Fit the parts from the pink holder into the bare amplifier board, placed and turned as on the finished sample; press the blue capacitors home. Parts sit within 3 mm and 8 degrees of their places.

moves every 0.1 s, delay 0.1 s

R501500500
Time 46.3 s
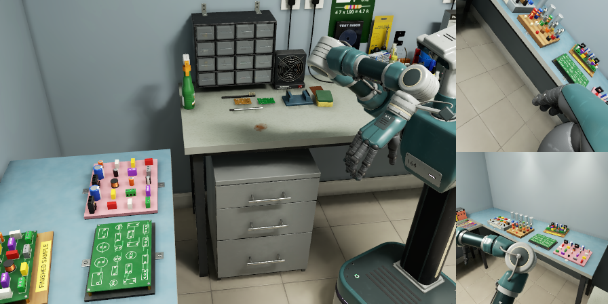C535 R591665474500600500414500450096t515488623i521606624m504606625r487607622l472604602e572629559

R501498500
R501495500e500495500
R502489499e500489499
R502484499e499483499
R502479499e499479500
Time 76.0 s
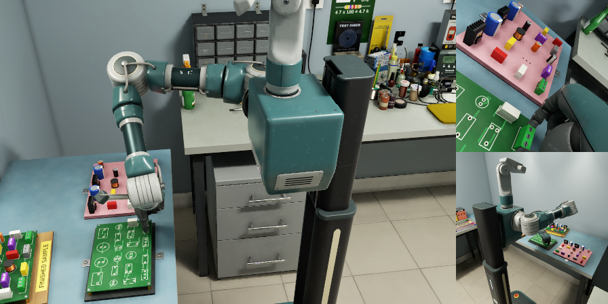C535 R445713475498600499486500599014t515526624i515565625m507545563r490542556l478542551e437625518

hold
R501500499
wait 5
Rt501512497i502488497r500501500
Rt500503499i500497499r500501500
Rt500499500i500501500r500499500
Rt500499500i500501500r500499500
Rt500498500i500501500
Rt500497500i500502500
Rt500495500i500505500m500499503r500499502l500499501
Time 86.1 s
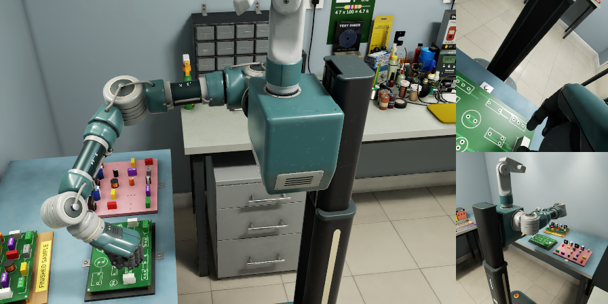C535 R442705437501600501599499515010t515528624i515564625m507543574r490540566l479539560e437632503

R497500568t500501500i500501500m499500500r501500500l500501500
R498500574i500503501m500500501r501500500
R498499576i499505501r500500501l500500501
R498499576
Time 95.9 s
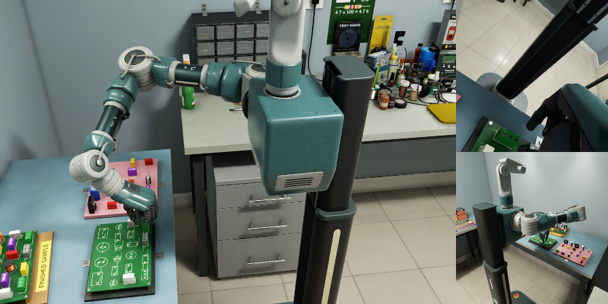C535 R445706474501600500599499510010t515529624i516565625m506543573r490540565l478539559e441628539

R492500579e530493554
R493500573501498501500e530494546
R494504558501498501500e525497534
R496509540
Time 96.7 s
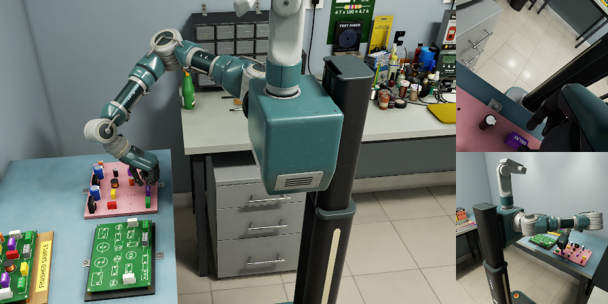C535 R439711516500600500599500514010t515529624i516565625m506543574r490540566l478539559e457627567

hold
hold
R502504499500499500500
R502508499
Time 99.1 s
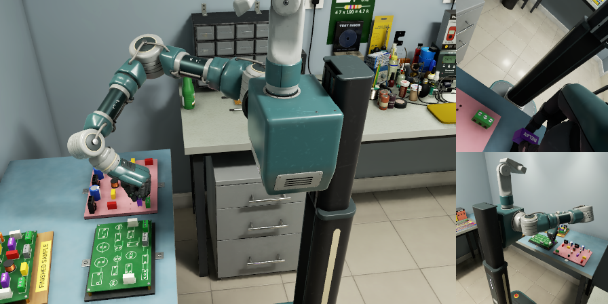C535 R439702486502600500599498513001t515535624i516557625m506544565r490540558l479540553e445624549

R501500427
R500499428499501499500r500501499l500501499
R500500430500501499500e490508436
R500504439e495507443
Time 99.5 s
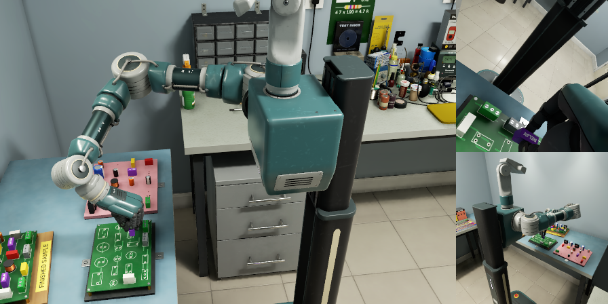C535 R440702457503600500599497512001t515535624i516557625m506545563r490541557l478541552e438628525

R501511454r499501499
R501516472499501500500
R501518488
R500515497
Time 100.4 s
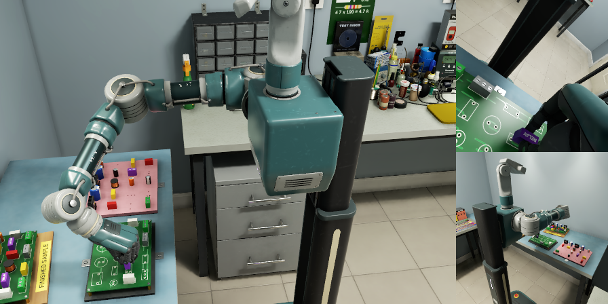C535 R440710440504600499599496510001t515535624i516557625m506545563r489542556l478541551e437634505

R502502500498497503500
R502504500
R501505500
R501506500500500501500
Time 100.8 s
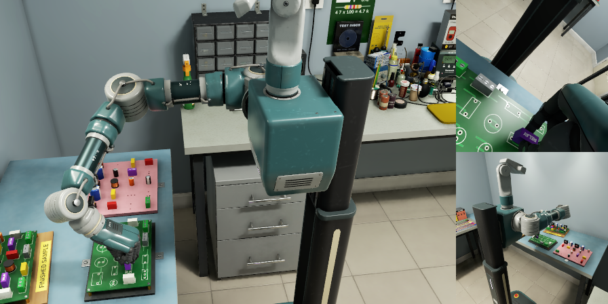C535 R440711440501600498599500513001t515535624i516557625m506545563r489542556l478541551e437634506

R501506500
R501504500
hold
R501500499
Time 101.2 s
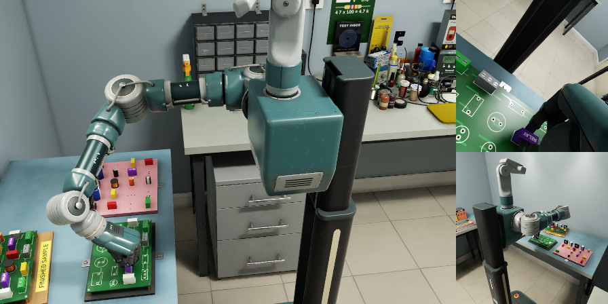C535 R440713440500600498599500513001t515535624i516557625m506545563r489542556l478541551e437635506

hold
hold
hold
Rt502514496i502487496r500501500
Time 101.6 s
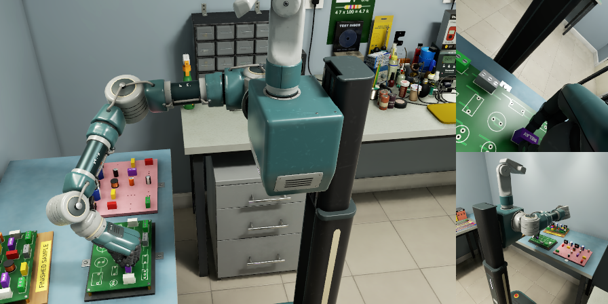C535 R440713440500600498599500513001t515535624i516557625m506545563r489542556l478541551e437635506

Rt501505499i501495499
Rt500499500i500501500r500499500
Rt500499500r500499500
Rt500498499i500502499
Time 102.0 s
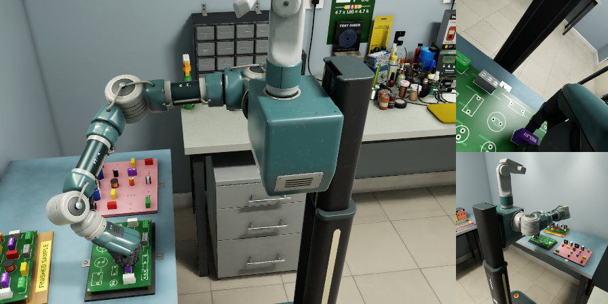C535 R440713440500600498599500513004t515533624i516559626m506545563r490542556l478541551e437635506

Rt500498500i499502500
Rt500498500i499503500
Rm500500501r500500501l500500501
R501499499i500502500m500499505r500500503
R501493499m500499504r500499504l501498505
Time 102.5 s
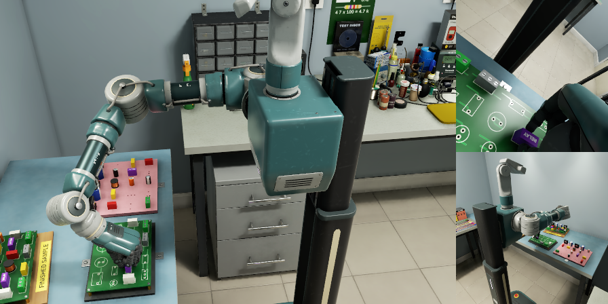C535 R440713440500600498599500513007t515531624i515562625m506544564r490542557l478541552e437635506

R501485500t500498500i500502500m500499507r500499507l500499503
R500480504t500493500i499507500m500500505l501497504
R500481510t500492500i499508500r500500504l501498503
R500487527i500506500m500500502r500500502l501499503
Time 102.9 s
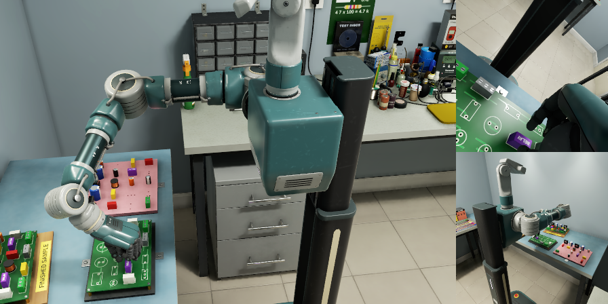C535 R440706442500600497599500513015t515525624i515568626m506544571r490541564l479538557e437631509

R499495545m500500502r500500502
R498499563501500500500m500500502
R498500573m500500502l500501501
R498500578
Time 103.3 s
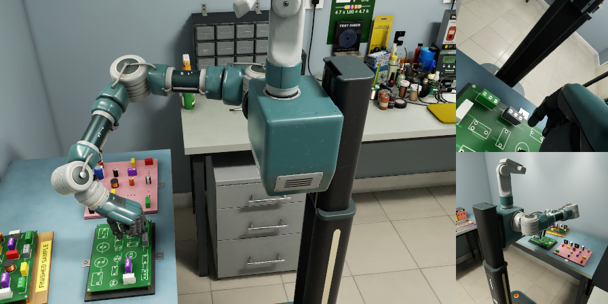C535 R438705465499600498599501513019t515523624i515571626m506543573r490541566l479539559e438628530

R498500578501499500500e520492561
R498499578e524492557
R499499578e528492554
R498500578e532495552
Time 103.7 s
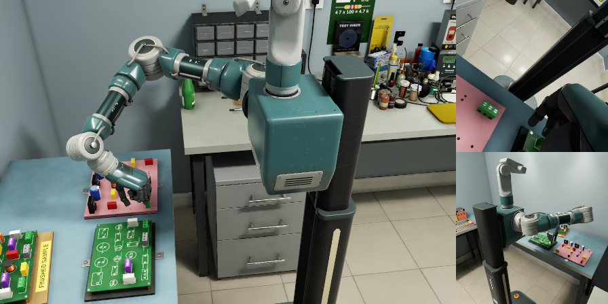C535 R437705496499600498599501514019t515522624i515571626m506543574r490541566l479539559e448625555

R498500578e534498547
R498499578502499500500
R498499578
R498499576
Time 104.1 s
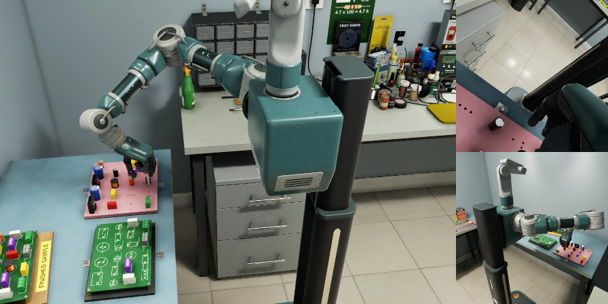C535 R435705528499600498599501514019t515522624i515571626m506543574r490541566l479539559e463624573

R498500573
R498505560
R498511543e512503509
R499515523502499500500
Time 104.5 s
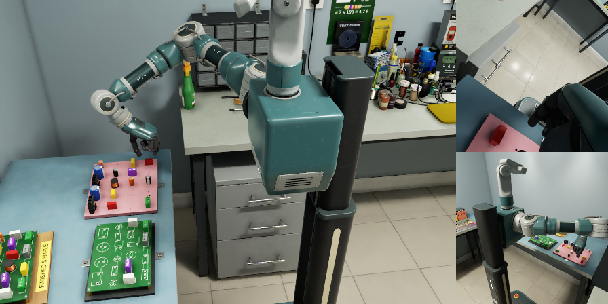C535 R434707552499600499599501514019t515522624i515571626m506543574r490541566l479539559e474626582

R499515509
R501511501
hold
hold
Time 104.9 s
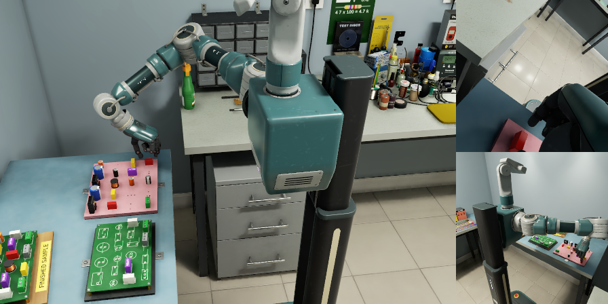C535 R434712555499600500599501515019t515522624i515571626m506543574r490541566l479539559e473627581

hold
R500503499500501500500
R500507498
R500510498
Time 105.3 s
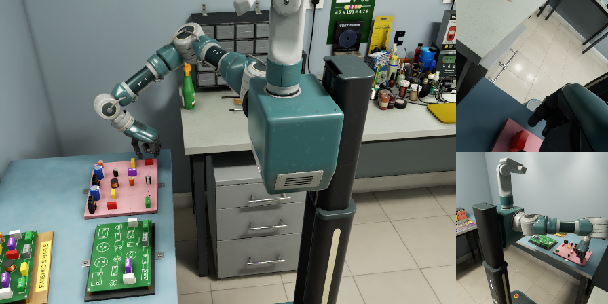C535 R434713555499600500599501514019t515522624i515571626m506543574r490541566l479539559e473627581

R501510499t501503500i500497500
R501507500500500500500t501505500i500495500
R501504500t500505500i499494500
R501501499t500504500i500494500
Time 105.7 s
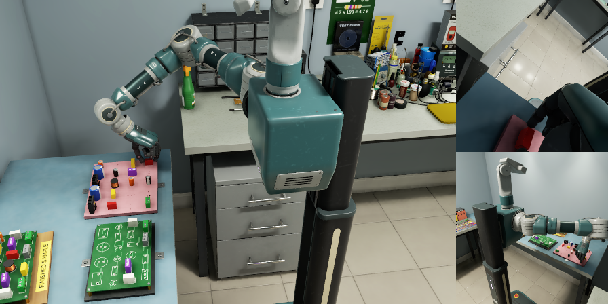C535 R433716555500600500599500514014t515526624i515568626m507543574r490541566l479539559e471629580

Rt499504500i500494500
Rt500502500i501496499
Rt501509498i502490497m500500498r500500498l500500499
Rt502516495i503485494m500500497r500500497l501500497
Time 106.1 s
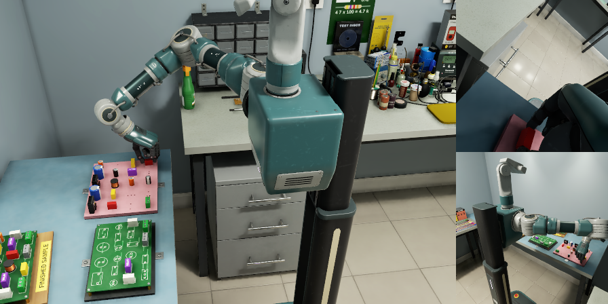C535 R434717555500600500599500514012t515527625i515565626m507543574r490541566l479539559e471629580

R501495499t502517495i502484495m500500497
R501486499t502518495i502483495m500500497r500500497l501501497
R501476497500499500500m500500497r500500497
R501468493500498500500m500500497l500500498
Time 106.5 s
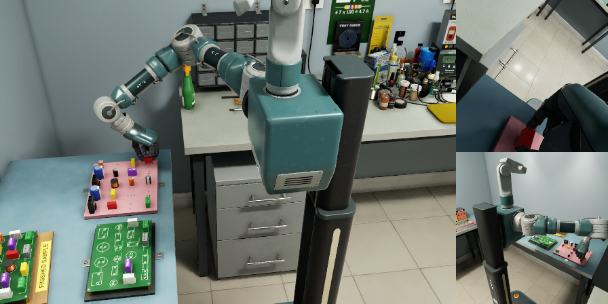C535 R433713555500600500599500514010t515528624i515564625m507544570r490540562l479540556e472628581

R501468481500493500500m500500497r500500497l500500498
R500475464500487500500e486488489
R498485447500481500500m500500497r500501497l500501498
R497493436500476500500
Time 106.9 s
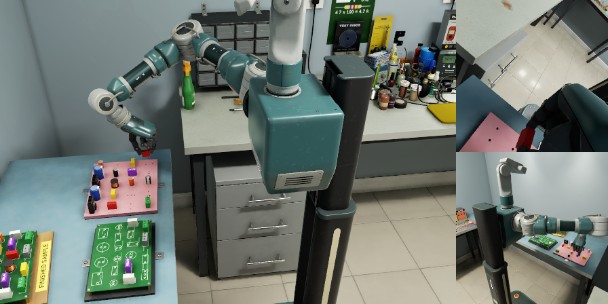C535 R434702545499600500596501527010t515528624i515564626m507544567r490540559l479540553e471624580

R498499431500473500500m500500497r500501498l500501498
R499500429500473500500
R500500429500473500500e460495448
R499499428499473500500m500501499r500501499l500501499
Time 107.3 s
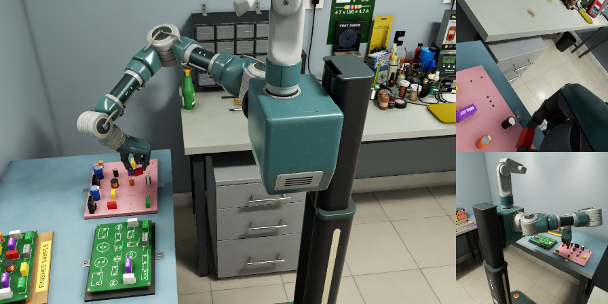C535 R433702518499600500580500559010t515528624i515564626m507544563r490541557l478541551e456622565

R499499429499473500500
R499499429500473500500
R499499429500473500500
R499500429499473500500
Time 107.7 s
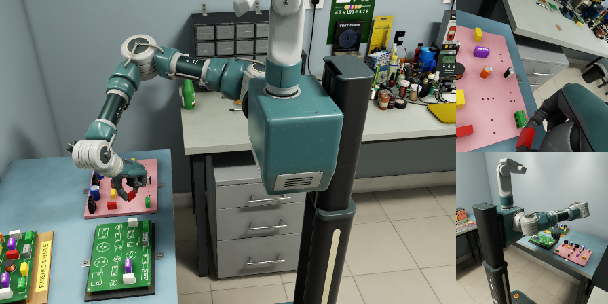C535 R432701490500600500552500585011t515528624i515564626m507545563r490542556l478542551e442621540

R499500429499473500500e489494429
R499499430499473501500e496487426
R498498430500473501500
R499500432500474500500
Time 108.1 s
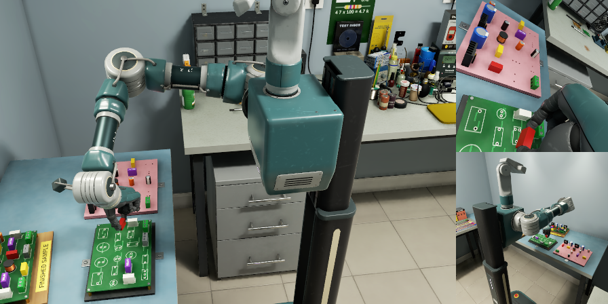C535 R432702458500600500513500599011t515528624i515564626m507545563r490542556l478542551e437619504

R499504442499477500500e505519453
R500512456499483501500e504532469
R500519474499489501500
R501521488
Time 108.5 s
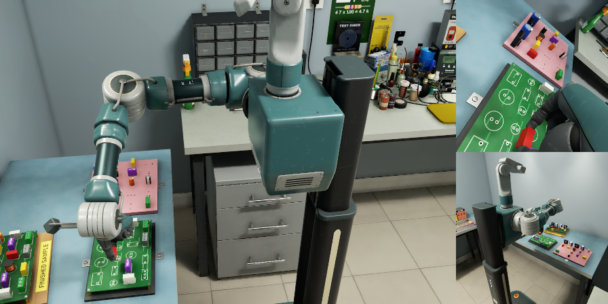C535 R432705440500600500489501599011t515528624i515564626m507545563r490542556l478542551e439626491

R500516497e501526501
R501509500500500500500e500523504
hold
Rt503518494r499501499
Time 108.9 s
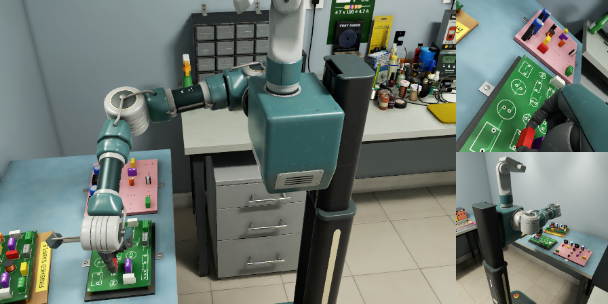C535 R431710438501600499486501599011t515528624i515564626m507545563r490542556l478542551e440635489

hold
hold
R501501501501500502500
R501502501502500503500e501509499
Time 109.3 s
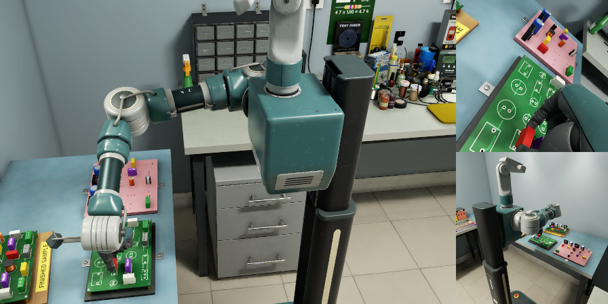C535 R431710438500600499486501599010t516529624i515564626m507545563r489543556l478542550e440635489

R501504500e501513500
R501505500t501516495e501515501
R501506500e501511501
R501506500e501510501
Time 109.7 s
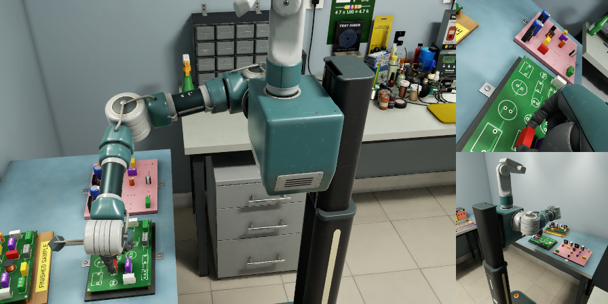C535 R431712438498600501486499599010t516529624i515564626m507545563r489543556l478542550e440640489

R501504500e501508501
Re500503501
hold
hold
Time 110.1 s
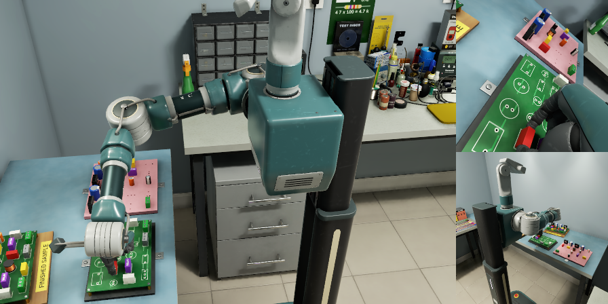C535 R431713438498600501486499599010t516529624i515564626m507545563r489543556l478542550e440642490

hold
hold
hold
R501501500
hold
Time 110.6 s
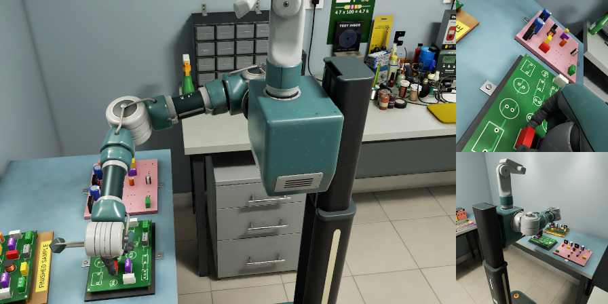C535 R431713438498600501486499599010t516529624i515564626m507545563r489543556l478542550e440642490

hold
Rt500513496i502486495
Rt500505499i501494499
Rt500499500i500501500
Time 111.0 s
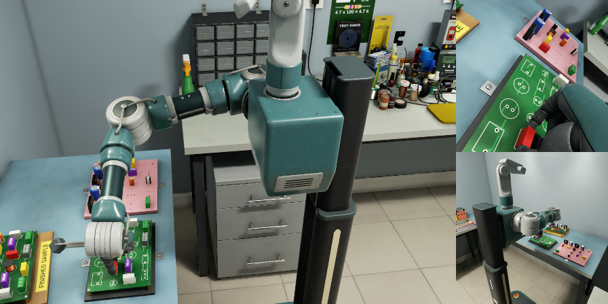C535 R431713438498600501486499599011t516528624i515564626m507545563r489543556l478542550e440642490

Rt500499500
Rt500499500i500502500
Rt500498500i500502500
Rt500495500i500506500m500500501r500499501l500499501
Rm500499505r500498504l500498503
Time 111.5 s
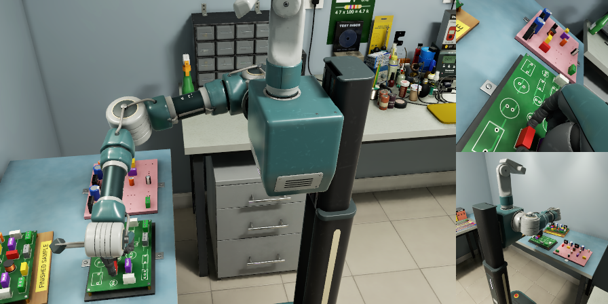C535 R431713438498600501486499599015t516526624i515567626m507545563r489543556l478542550e440642490

Rt499498500i500503499m500498507l501497504
Rm500499507r500499507l501499504
R501499500m499500506
R501493500m499501504r500500504l500500502e500502502
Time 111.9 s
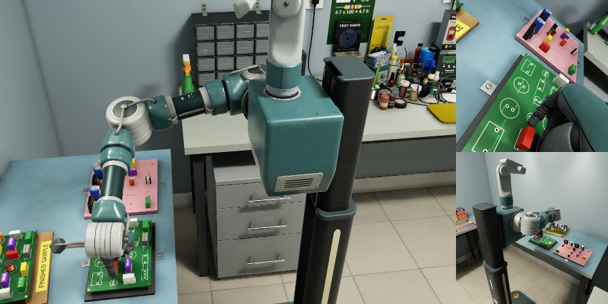C535 R431713438498600501486499599019t515523624i515571625m507543571r490541563l478540555e440642490

R501486499t500502500i500499500m500501503r500500503l501499504e500504504
R501482500t500504500i500497500e499500504
R500482502m500500501e498493504
R498487513t500504500i500497500l500500501e495481511
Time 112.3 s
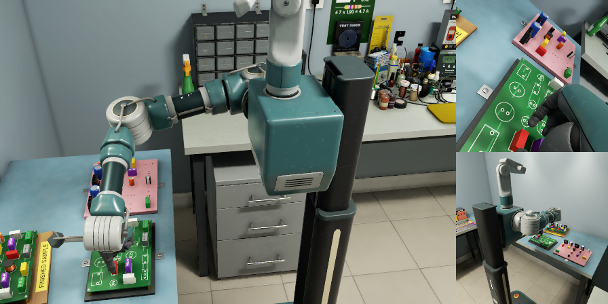C535 R431707439498600501486499599015t515526624i515569625m506544574r490541566l479539559e440642492

R494494526t500503500i500497500e493472521
R488499548i500497500e491460535
R484499565i499497500
R482499578499500499500t500502500i500498500e497466562
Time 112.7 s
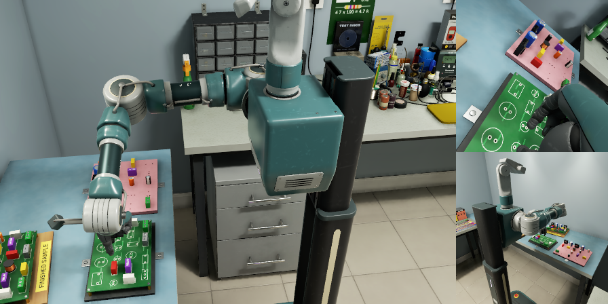C535 R426706455497600501486499599011t516528624i515566625m506543574r490541566l478539559e437628505

R482500581t499500500i499500500e503472566
R481498580t499502500i500498500e509477567
R483500575500500499500t500508498i501492498m500500498r500500498l501500499
R486504561t500501500i500499500m500500501r500499500l501500500e514501554
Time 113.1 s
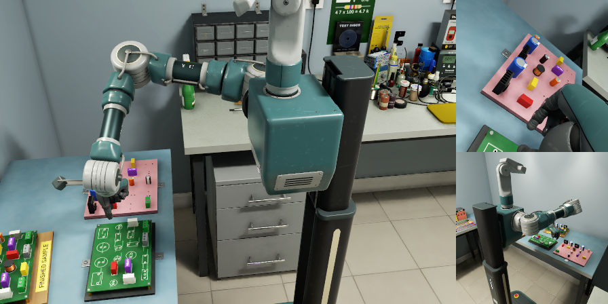C535 R420706484498600499486500599009t515530624i515565625m506543574r490541566l478539559e438620526

R490510544501500499500t500498501m500500501r500500501
R495514524r500500501l500500501
R498513509
R501509501t500499500
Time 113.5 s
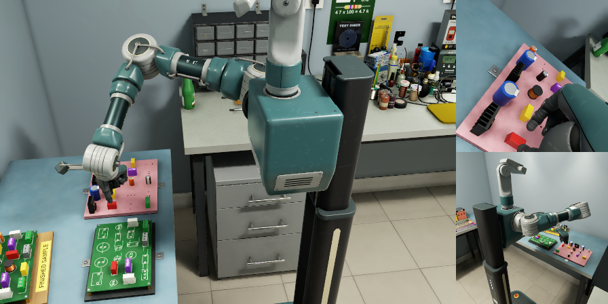C535 R415711500500600499486501599009t515530625i515564625m506543574r490540566l479539560e442622542

hold
hold
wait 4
R501499498
hold
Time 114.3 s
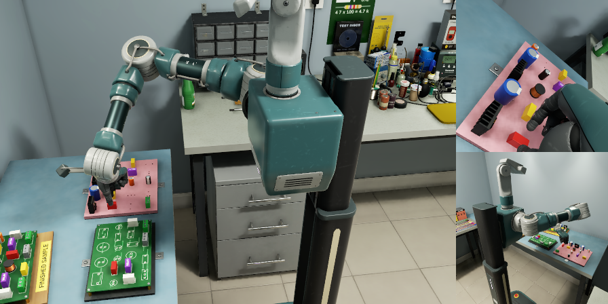C535 R416712500500600500486500599010t515529625i515564625m506543574r490540566l479539560e442623541

hold
hold
R501504500
R501509500
R501511500
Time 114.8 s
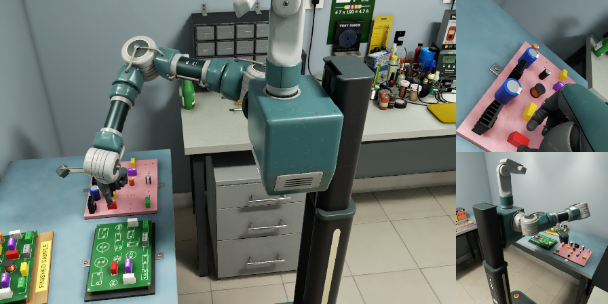C535 R416713500500600500486500599010t515529625i515564625m506543574r490540566l479539560e442624541

R501510499t500504500i500498500
R501507499t500506500i500496500
R501504500
R501501500t500505500i500496500
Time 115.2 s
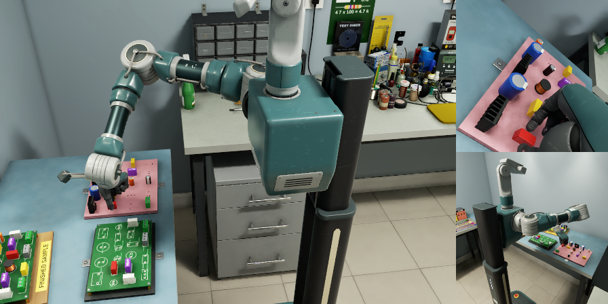C535 R416716500500600500486500599004t515533625i515562625m506543574r490540566l479539560e442626540

Rt500505500i500496500
R501500499t500505500i500496500
Rt501504498i501496499
Rt501510496i502490496m500500497r500500497l500501498
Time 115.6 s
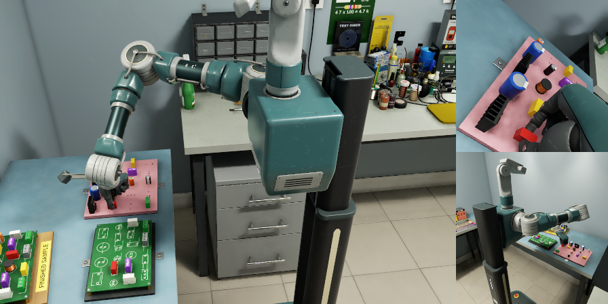C535 R415717500500600500486500599001t515536625i515560626m506543574r490540566l479539560e442626540

R501495499t502516493i503484493l501500497
R501486499t502517494m500500497r500500497l501501497
R502476497m500500497r500500497l501501497
R504468494m500500497r500500497
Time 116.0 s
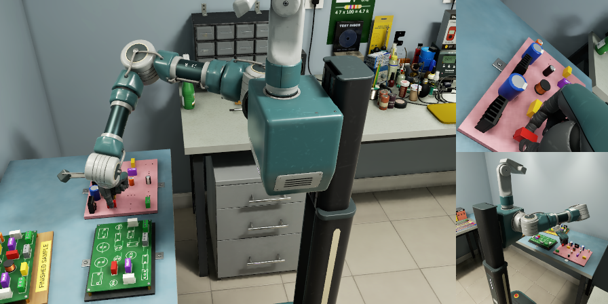C535 R415713500500600500486500599000t515537624i516558625m506544571r490540563l479540557e442623541

R510470483m500500497r500500497l500500498
R517479469501501500500m500500497r500500497l500500498
R526490454
R531496444501502500500m500500497r500501497l500501498
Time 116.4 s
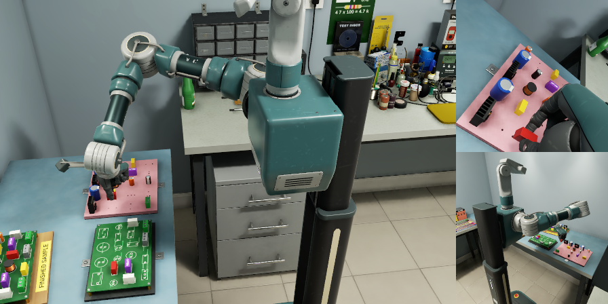C535 R420703492499600500486500599000t515537624i516559625m506544568r490540559l479540554e440620535

R534499440501502500500e489497442
R533500440501502500500m500500497l500501498e493493436
R529503449501502500500
R523510461m500501498r500501499
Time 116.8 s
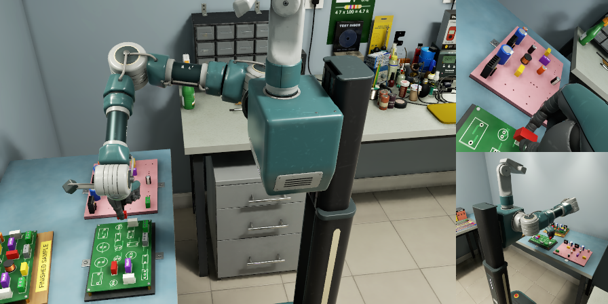C535 R432703472499600502488498599000t515537624i516559625m507544565r490541557l478541552e437619516

R515515477500501500500
R507517489
R503514497
hold
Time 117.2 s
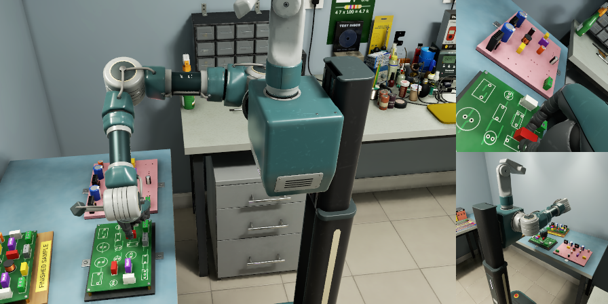C535 R438708460499600503490497599000t515537624i516559625m507545563r490542556l478541551e437623504

hold
hold
R501500499
hold
R501501499500499500500
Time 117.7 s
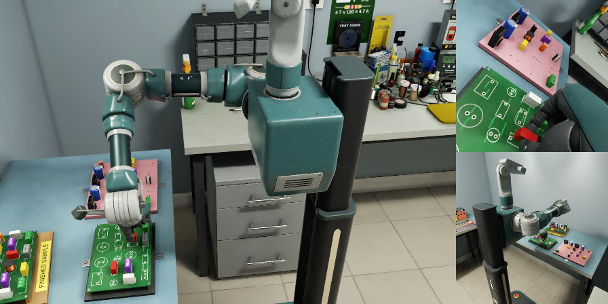C535 R438710460499600502490498599000t515537624i516559625m507545563r490542556l478541551e437625504

R501503499499498501500
R501505499
R501505499
R501505499
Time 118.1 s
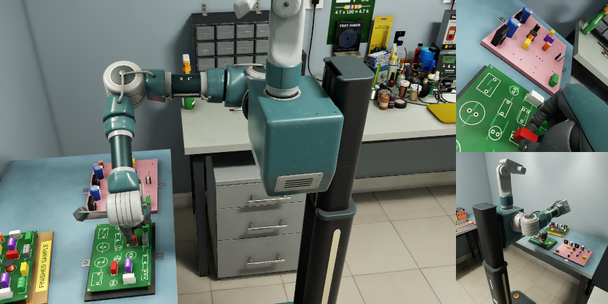C535 R438711460499600501488498599000t515537624i516559625m507545563r490542556l478541551e437625504

R501506499
hold
hold
hold
